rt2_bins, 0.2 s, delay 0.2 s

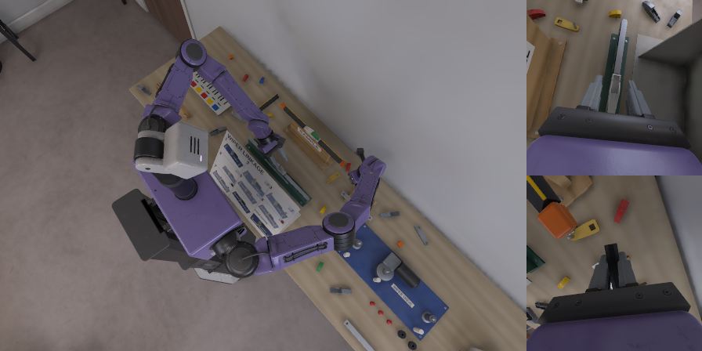R 639 -223 862, 4 11 -99, 96 -27 1, 19. L 414 18 907, 7 -64 -77, -99 -11 1, 42. Base. Camera 107 -314 2102, 17 26 -95, 81 -58 -1

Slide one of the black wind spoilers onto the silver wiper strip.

0 126 123 142 111 128 152 255 141 132 164 121 130 108 141 128 128 128
